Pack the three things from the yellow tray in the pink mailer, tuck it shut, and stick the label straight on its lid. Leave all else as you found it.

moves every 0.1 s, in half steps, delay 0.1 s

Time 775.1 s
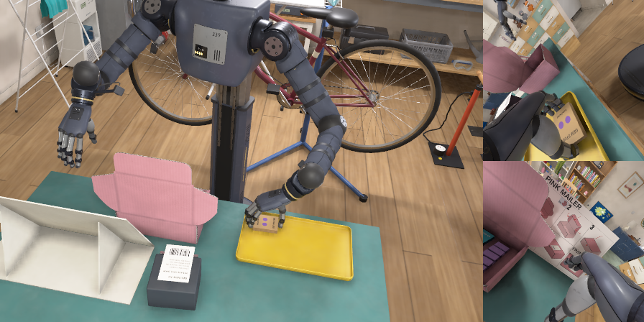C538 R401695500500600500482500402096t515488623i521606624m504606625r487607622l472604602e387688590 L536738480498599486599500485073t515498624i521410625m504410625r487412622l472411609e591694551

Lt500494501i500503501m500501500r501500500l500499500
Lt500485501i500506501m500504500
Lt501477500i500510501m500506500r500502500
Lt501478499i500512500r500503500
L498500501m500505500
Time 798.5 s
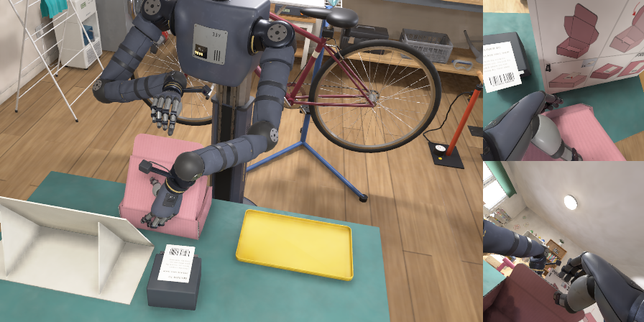C538 R462674505496558418501418442026t515526624i521567625m504567625r487568621l472569609e395695591 L451713470453556568511427568096t515512623i521395625m504395626r488394622l473399604e529683514

R506518478488504501500
R501522482487502503500
R497524487487502503500e500506510
R496524488488500501500 Lt499499500
R497514492
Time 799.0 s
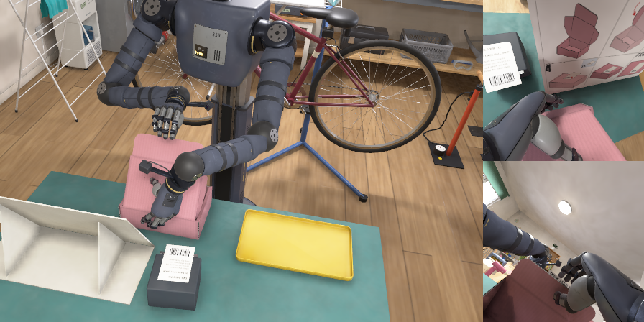C538 R463679499492548413501413452026t515526624i521567625m504567625r487568621l472569609e398698592 L451713470453556568511427568096t515511623i521395625m504395626r488394622l473399604e529683514

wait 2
Lt499499500
Lt499498500
Rt500501500i500499500m500498500r500499500l500498500 Lt499497500
Rt500505500i500496500m500495500r500495500l500495500 Lt499496501
Rm500495500 Lt499496501
Rt500504500i500495500m500494500r500495500l501495500
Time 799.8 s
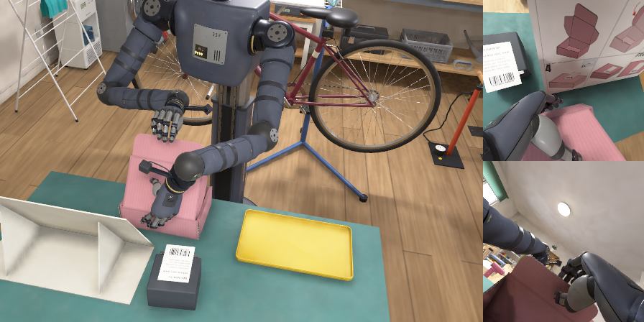C538 R463680499492547412501412453021t515529624i521565625m504564626r487565621l472566609e397699593 L451713470453556568511427568096t515510623i521395625m504395626r488394622l473399604e529683514

Rt500504500i500495500m500494500r500495500l501495500
Rt500504500i500495500m500494500r500495500l500495500
Rt500504500i500495500m500494500r500495500l500495500
Rt500504500i500495500m500494500r500495500l500495500
Rt500504500i500495500m500494500r500495500l500495500
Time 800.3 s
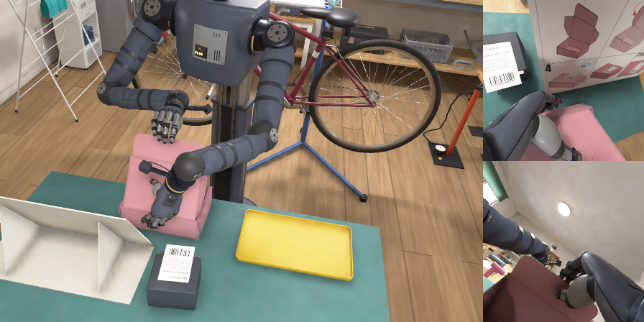C538 R463680499492547412501412453007t515535624i521558625m504555626r487558622l472559609e397699593 L451713470453556568511427568096t516508623i521395625m504395626r488394622l473399604e529683514

Rt500504500i500495500r500495500l500495500
Rt500499500i500495500r500495500 Lt499499500
R501506504488500501500t501509497i499496498m501497498r500494500l500495500
R500516510474500505500t502521491i499490495m501494496
R501524517466500506500t504532484i498486492m501492495l501498499
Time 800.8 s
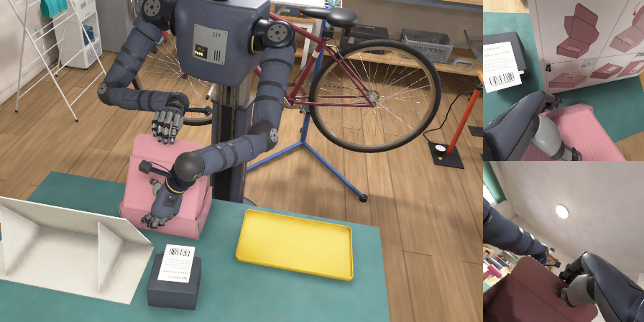C538 R463681499492541409502409459001t515536624i521553625m504551625r487550622l472553610e398699594 L451713470453556568511427568096t516508623i521395625m504395626r488394622l473399604e529683514

R499528518464500505500r502494497l502496499
R499534518464500505500t503529486i499485493r502493497 Lt499502500
R499538518462498504500m501491495 Lt500504500
R499542516464498502500t503527487r501495497l502496498e506502495
R497548512464498502500m500492496
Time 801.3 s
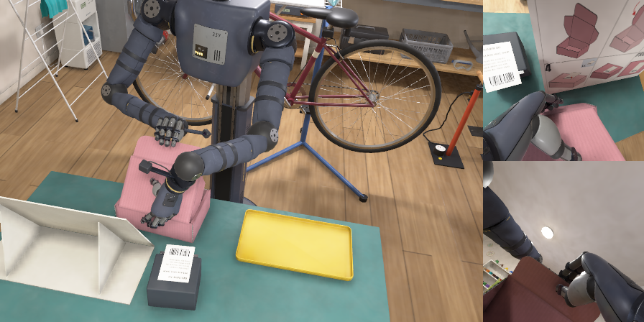C538 R463688504491508401508401491000t516539623i523554625m505551625r487549622l472552610e399703601 L451713470453556568511427568096t515510623i521395625m504395626r488394622l473398604e529683514

R496548508466498501500
R497548502470498500500 Ll499498499
R496544495477498500500
R495540491486498498500 Lr499504501l498500500
R495534484494500495500
